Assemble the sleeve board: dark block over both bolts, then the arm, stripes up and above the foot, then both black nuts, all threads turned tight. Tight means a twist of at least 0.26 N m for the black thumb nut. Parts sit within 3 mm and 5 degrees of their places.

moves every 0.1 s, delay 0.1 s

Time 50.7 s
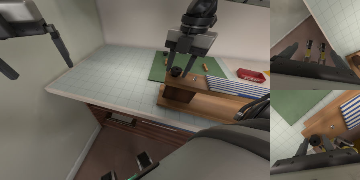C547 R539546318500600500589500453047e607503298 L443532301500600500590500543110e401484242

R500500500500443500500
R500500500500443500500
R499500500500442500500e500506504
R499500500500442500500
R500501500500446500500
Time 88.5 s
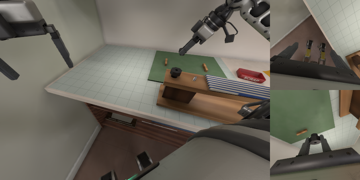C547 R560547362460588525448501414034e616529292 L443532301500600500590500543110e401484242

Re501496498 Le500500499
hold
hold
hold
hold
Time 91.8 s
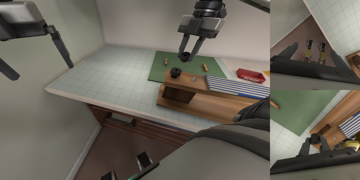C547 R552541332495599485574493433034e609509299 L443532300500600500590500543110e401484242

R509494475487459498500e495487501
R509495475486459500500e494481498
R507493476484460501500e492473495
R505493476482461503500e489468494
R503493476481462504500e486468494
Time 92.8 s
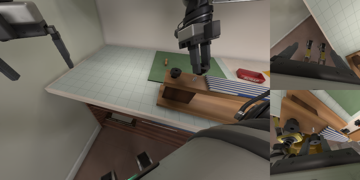C547 R556542311528582449588500548034e600490298 L443532301500600500590500543110e401484242

hold
hold
hold
Re498494498
R500500501e493484494
Re488477490
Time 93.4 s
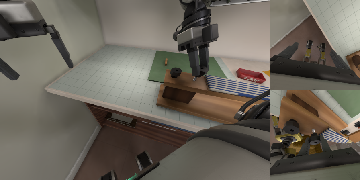C547 R556542311528582449588500548034e599488297 L443533301500600500590500543110e401484242

Re485474488
Re483474488
Re481474488
Re486482491
hold
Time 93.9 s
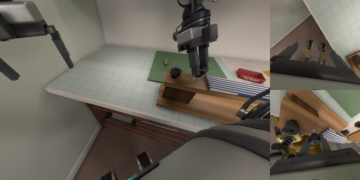C547 R556542311528582449588500548034e590475292 L443533301500600500590500543110e401484242

hold
hold
R499501500
R499503500e503505503
R500505500e506508505
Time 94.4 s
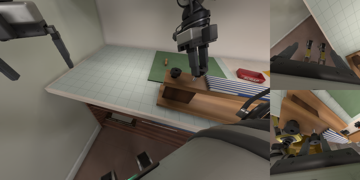C547 R556543311528582450588500548034e590475292 L443532301500600500590500543110e401484242

R500506500e507509505
R500506500e505506504
R500505500
R500505500
R500505500
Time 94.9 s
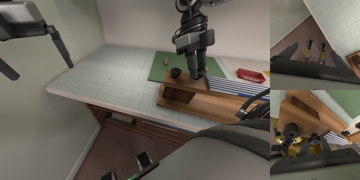C547 R556545311528582450588500548034e592479294 L443533301500600500590500543110e401484242

R500504500
hold
hold
R500500500
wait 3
R500500500500500500515
hold
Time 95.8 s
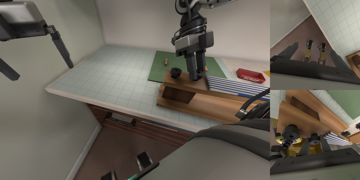C547 R556546311528582450588500548037e592479294 L443533301500600500590500543110e401484242

hold
hold
R500500500501500500500
R500501500505500503500
R500502500511500506500
R500502501517500510500
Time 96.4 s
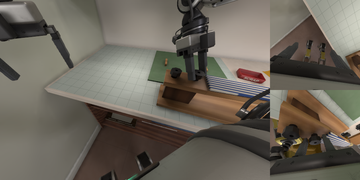C547 R556547311523588459588500548049e596480291 L443533301500600500590500543110e401484242

R499501502522500512500e534515469
R499500503524500513500
R499500503523500513500e533526467
R499499502519500511500
R499499501513500507500
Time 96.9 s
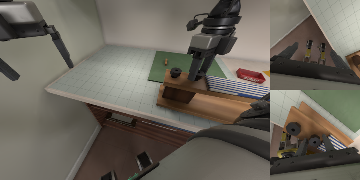C547 R555546313501600497588500548049e613491275 L443532301500600500590500543110e401484242

R499499500506500503500
R499500500502500501500
R500500500
hold
hold
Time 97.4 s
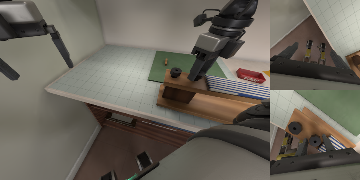C547 R555547313500600500588500548049e615493272 L443532301500600500590500543110e401484242

R500500500500500500475
hold
hold
hold
R500500500500503500500
R500500500500522500500
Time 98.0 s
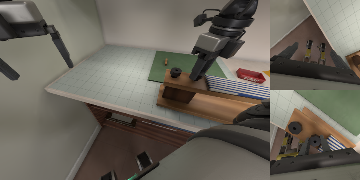C547 R555546313500600500588500548034e615493272 L443532301500600500590500543110e401484242

R500500500500542500500e489476487
R500500500500552500500
R500500500500554500500
R500500500500555500500e490486491
R500500500500552500500e496496497
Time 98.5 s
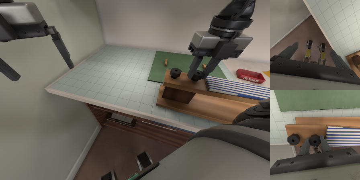C547 R555547313500600500595500470034e609482266 L443533301500600500590500543110e401484242

R500500500500539500500
R500500500500526500500e499499500
R500500500500520500500e502503503
R500500500500518500500
R500500500500518500500e500501501
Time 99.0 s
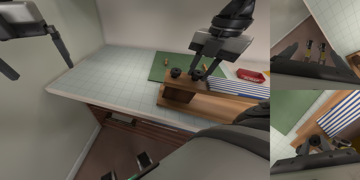C547 R555547313500600500562500422034e609482265 L443533301500600500590500543110e401484242

R500500500500520500500e502503502
R500500500500533500500e500500501
R500500500500546500500e499499500
R500500500500553500500e498498499
R500500501500551500500e498498499
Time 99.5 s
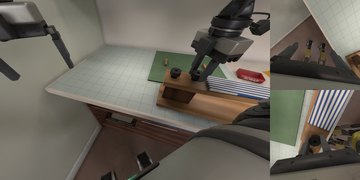C547 R555547313500600500507500400034e609482265 L443533301500600500590500543110e401484242

R500500501500532500500
R500500501500512500500
hold
hold
R500500501500500500540
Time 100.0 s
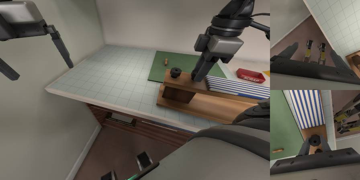C547 R555547313500600500468500405034e608481265 L443532301500600500590500543110e401484242

R500500501500500500540
R500500501500500500540
R500500500500499500538
hold
hold
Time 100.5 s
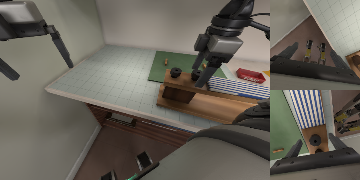C547 R555547313500600500468500405106e608481265 L443532301500600500590500543110e401484242

R501500499
R507502497
R515505495
R527508491
R536511488e520527470
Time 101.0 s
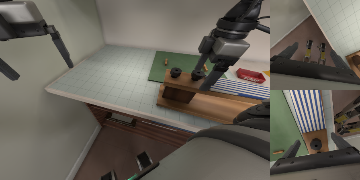C547 R564549310500600500468500405106e611484259 L443533301500600500590500543110e401484242

R540513487e517527466
R539513488e511524466
R530509490e509522474
R519506494e508520486
R509503497e505512494
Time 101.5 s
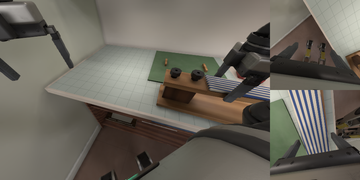C547 R578554305500600500469500405106e618498245 L443533301500600500590500543110e401484242

R503501499
hold
hold
R500500500500500500462
hold
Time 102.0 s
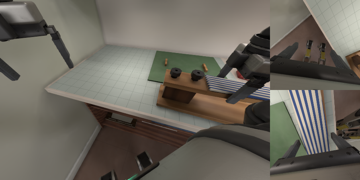C547 R579555305500600500469500405097e618499244 L443533301500600500590500543110e401484242

hold
R501499502
R501499502501501500500
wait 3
R501501502
R501503502
R501505502
R501506503501500500500
R502507504
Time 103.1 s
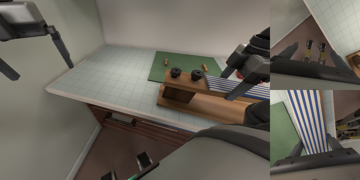C546 R579555305500600499469499405077e619499245 L443533301500600500590500543110e401484243

hold
R502507505501499500500
R502507506
hold
R502506506
R502503504
R501500503501500500500
